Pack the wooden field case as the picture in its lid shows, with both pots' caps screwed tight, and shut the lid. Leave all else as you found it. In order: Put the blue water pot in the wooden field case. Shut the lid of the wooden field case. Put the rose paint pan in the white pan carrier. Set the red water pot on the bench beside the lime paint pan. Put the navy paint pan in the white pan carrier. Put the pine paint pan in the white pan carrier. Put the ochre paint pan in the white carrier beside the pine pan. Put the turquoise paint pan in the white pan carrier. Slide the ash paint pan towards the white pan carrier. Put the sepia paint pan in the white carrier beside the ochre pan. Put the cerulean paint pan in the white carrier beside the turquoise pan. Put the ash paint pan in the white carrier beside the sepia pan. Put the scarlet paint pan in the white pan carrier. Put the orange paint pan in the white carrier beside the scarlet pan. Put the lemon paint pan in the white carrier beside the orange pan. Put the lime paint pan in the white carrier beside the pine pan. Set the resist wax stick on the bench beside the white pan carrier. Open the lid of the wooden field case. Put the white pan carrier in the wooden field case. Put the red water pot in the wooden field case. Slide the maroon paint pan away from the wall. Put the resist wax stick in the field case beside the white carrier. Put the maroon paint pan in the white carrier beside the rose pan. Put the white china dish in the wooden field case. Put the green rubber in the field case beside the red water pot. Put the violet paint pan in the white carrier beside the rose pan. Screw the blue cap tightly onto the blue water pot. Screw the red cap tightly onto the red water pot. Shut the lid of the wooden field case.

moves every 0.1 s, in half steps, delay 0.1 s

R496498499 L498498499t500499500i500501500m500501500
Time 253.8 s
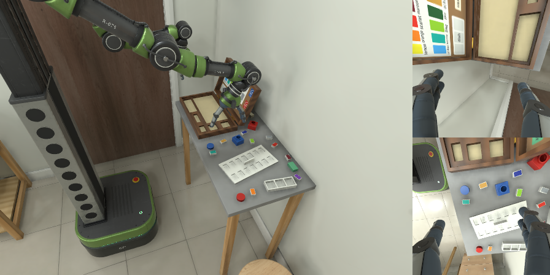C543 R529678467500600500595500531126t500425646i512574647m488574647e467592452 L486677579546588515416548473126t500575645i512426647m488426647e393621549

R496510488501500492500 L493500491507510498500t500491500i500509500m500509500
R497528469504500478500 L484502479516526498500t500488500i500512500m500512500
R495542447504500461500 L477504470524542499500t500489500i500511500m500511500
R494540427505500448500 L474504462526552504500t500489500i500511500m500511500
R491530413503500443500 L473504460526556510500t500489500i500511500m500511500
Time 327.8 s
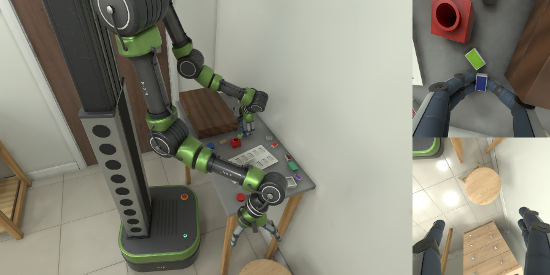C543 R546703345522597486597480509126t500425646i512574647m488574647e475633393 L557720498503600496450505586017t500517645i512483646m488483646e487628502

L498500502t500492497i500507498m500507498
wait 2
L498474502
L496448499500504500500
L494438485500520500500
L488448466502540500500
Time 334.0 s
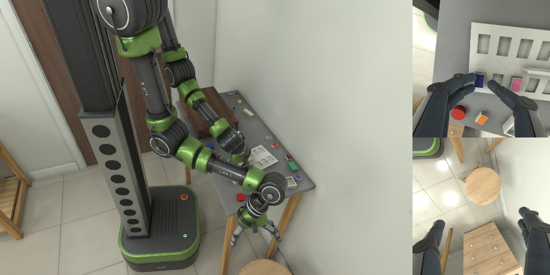C543 R546703345522597486597480509126t500425646i512574647m488574647e475633393 L540714427495600497583505556020t500520645i512483645m488482647e476628483

L552474622502438498500t500506501i500493501m500494500
L553484630504432499500
L549490636504430499500m500497500
L544494637504428499500
L538496640502428498500
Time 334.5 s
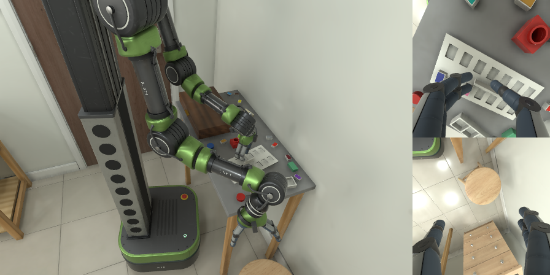C543 R546703345522597486597480509126t500425646i512574647m488574647e475633393 L551710453498600497549503587032t500525646i512476646m488476647e478629491

L532496641502428498500
L523496642502428498500
L517496644502428498500
L509496644502426498500
L505496644502426498500
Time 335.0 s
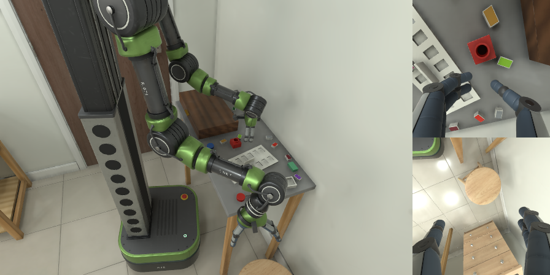C543 R546703345522597486597480509126t500425646i512574647m488574647e475633393 L557709483500600497498503600033t500525646i512476646m488476647e481630499

L497496645502426498500
L491496644500428498500
L485496643501428496500
L479496642501428494500
L471496641500430488500
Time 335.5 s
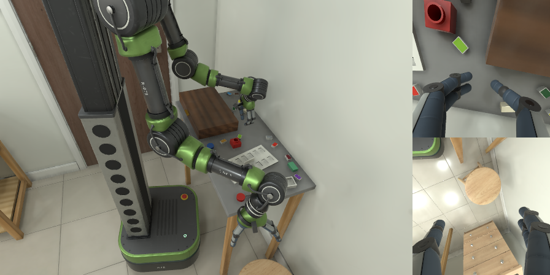C543 R546703345522597486597480509126t500425646i512574647m488574647e475633393 L557709513503600498447504584033t500525646i512476646m488476647e481630508

L463496640500430484500
L458496636500432486500
L457498627499436492500
L465506600497450504500
L476514572494466513500
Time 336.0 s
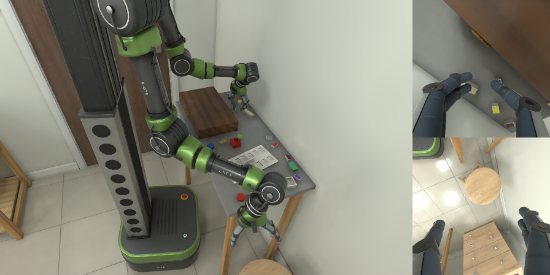C543 R546703345522597486597479509126t500425646i512574647m488574647e475633393 L549708542512599500413510548033t500525646i512476646m488476647e476631515

L487514537494482513500
L494512515497492510500
hold
hold
hold
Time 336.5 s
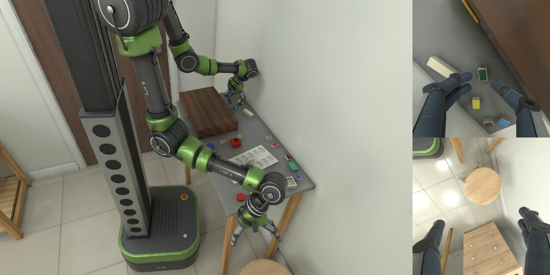C543 R546703345522597486597480509126t500425646i512574647m488574647e475633393 L547711549505600499407505538033t500525646i512476646m488476647e481630518

hold
hold
hold
hold
hold
